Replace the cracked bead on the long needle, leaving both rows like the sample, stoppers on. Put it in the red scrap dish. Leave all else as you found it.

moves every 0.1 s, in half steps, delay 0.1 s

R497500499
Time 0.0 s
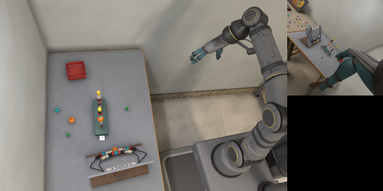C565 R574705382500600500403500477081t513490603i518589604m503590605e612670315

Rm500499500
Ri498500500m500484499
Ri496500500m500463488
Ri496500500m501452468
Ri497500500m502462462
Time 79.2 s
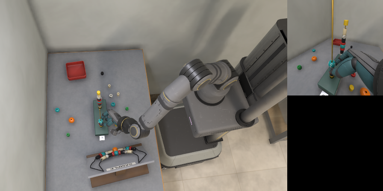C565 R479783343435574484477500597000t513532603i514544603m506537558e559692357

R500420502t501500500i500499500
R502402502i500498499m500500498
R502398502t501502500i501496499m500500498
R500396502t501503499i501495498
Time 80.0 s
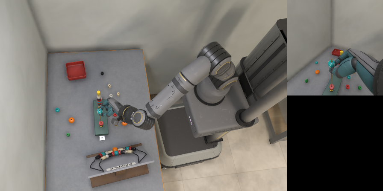C565 R479752343435574484476500597000t513532602i514544604m506538553e570679366

R498404504
R493426511
R485458524t500504499i500496499
R474496549500500498500
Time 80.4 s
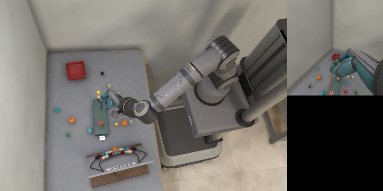C565 R479736344435574484476500597000t513534603i515541603m506538553e576676370

R469516556501500496500t499499502i499502502m499499509
R476518543t500500502i500500502
R490510519
Rt500504501
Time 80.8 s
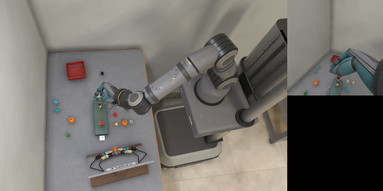C565 R474738352437576484476500597000t512533605i514544606m505536561e575676372

Rt501504499i501495499
Rt501509497i501492497m500500499
Rt501505498i500497499m501500498
Rt501506498i500496498
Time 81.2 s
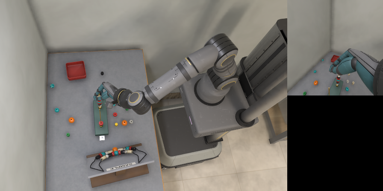C565 R474738352436576484476500597000t512534605i514542605m505537561e575676372

Rm500500497
hold
Ri501496499m500500498
Rt501505498
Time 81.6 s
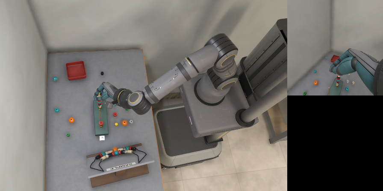C565 R474738352436576484476500597000t512534605i514543605m505537558e575676372

Rm500500499
hold
hold
Rt501504499
